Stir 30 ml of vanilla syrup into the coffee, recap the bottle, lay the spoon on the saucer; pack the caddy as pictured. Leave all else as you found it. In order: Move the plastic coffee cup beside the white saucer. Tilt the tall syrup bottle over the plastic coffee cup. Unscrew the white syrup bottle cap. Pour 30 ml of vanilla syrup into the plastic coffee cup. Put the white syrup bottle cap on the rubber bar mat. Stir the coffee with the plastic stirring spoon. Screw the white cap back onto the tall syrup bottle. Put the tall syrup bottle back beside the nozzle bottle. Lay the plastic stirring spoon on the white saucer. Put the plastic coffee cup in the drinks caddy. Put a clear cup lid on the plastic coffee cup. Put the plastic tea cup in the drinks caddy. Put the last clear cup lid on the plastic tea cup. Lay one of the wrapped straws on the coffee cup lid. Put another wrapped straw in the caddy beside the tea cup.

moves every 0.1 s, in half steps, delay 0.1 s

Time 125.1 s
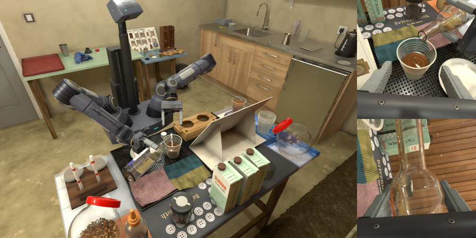C535 R475661413578500438495400494074e375605451 L489658462505553415400500494079e541612565

hold
hold
hold
hold
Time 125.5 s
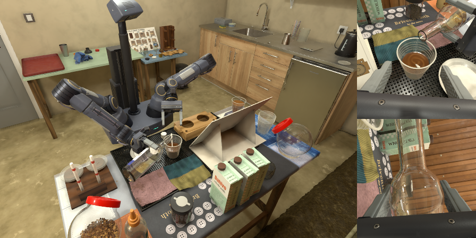C535 R475661413578500438495400494074e375605451 L489658462505553415400500495079e541612565

hold
hold
hold
hold
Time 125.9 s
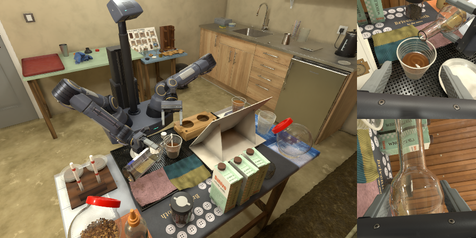C535 R475661413578500438495400494074e375605451 L489658462505553415400500495079e541612565

hold
hold
R499486503488500510500
R499476503478500517500
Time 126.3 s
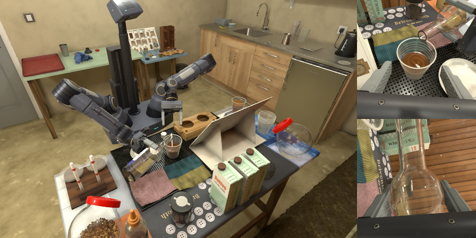C535 R475661413578500438498400497074e375604452 L489658462505553415400500494079e541612565

R499468504474500519500
R501468504476500518500
R501478504485500511500
hold
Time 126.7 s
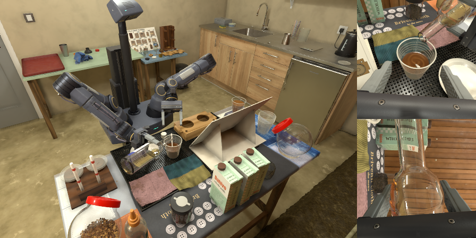C535 R475655413578500438509401512074e376599457 L489658462505553415400500494079e541612565

hold
R498496501498500501500
hold
hold
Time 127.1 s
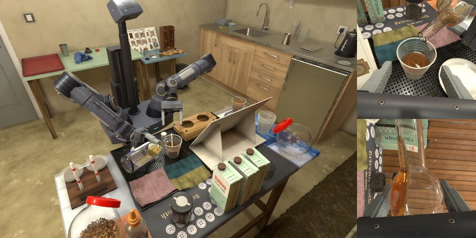C535 R475655413578499438509401513074e376599457 L489658462505553415400500494079e541612565

hold
R499500503500500500500
R498510501508500493500
R498522501519500486500
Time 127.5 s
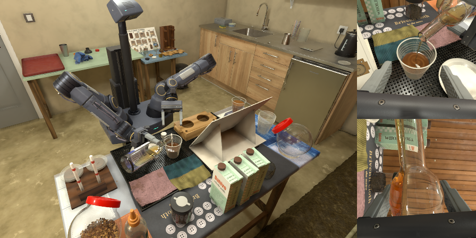C535 R475656413578500438507401509074e376600456 L489658462505553415400500494079e541612565

R498526501522500483500
R499522503520500485500
R499512503512500490500
R501502502503500497500
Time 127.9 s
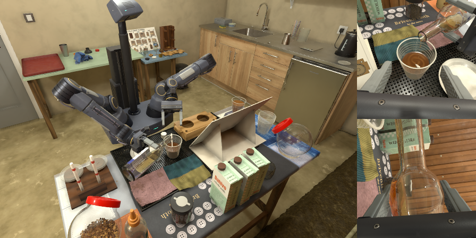C535 R475661413578500438496400495074e375605452 L489658462505553415400500495079e541612565

hold
hold
hold
hold
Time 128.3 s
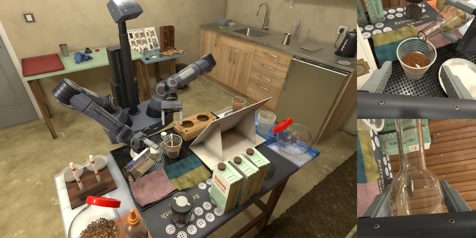C535 R475662413578500437495400494074e375605452 L489658462505553415400500495079e541612565

hold
hold
hold
hold
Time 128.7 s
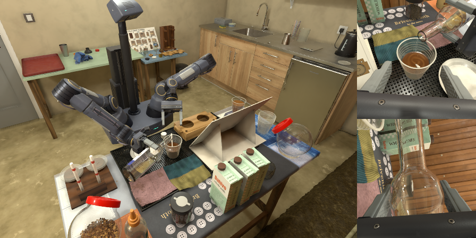C535 R475662413578500437496400494074e375605452 L489658462505553415400500494079e541612565

hold
hold
R492478494
R485462486500500500500
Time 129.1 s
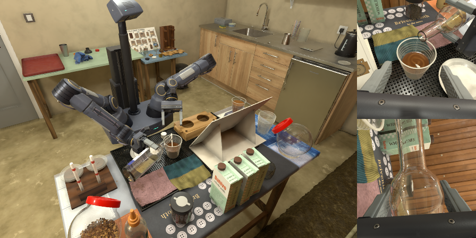C535 R474660412578500437495400494074e374604453 L489658462505553415400500494079e541612565

R478458490509496495500
R476466497519492488500 L499498503500500500492
R476474503526492481500 L498498501508500500500e498496492
R477478507529490480500 L497500499519498500473
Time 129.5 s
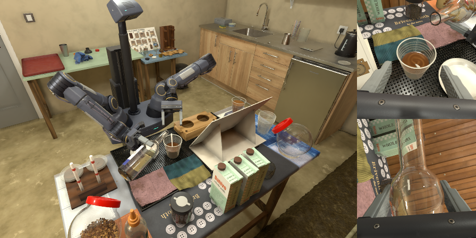C535 R470653411581502441487403480074e367599459 L489658462505555416400500494079e541612565

R476478510529490480500 L495498497530498501500
R476478510529490480500 L491498499539498503460
R478480509529490480500 L489496499547498504471e484492444
R478480509529490480500 L489498499554496504483e485502425
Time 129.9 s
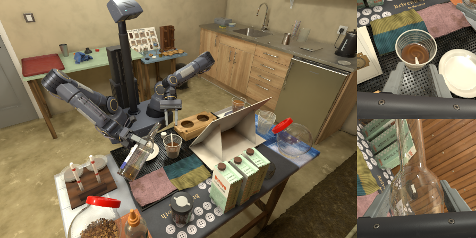C535 R465650413586502448475414456074e358599464 L488658461505575435400500493023e537608557

R480482509526490481500 L490504495549498503500
R482482508520492485500 L494510489539498503500
R485486507515494489500 L502520480521498502500
R489488506510496493500 L507528477509500501500
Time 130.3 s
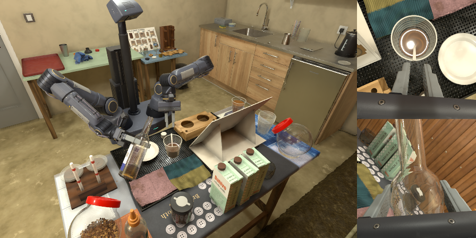C535 R461647414589501454469427440074e352600468 L486660458504591459400500491020e534610543

R495492504505498496500e497500503 L508520485
Re502498499
hold
L501500502
